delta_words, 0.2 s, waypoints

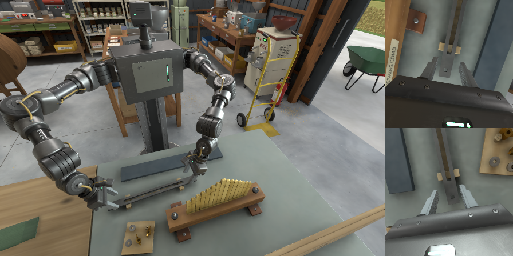R -307 716 330, 36 92 14, 37 0 -93, 52. L -1 716 448, -36 92 -14, -36 0 93, 52. Base. Camera 769, 2 67 74, 100 -3 0

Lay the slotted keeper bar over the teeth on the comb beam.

R right 1 down 3 near 1 tipaway 0 L down 3 near 1 B500500500
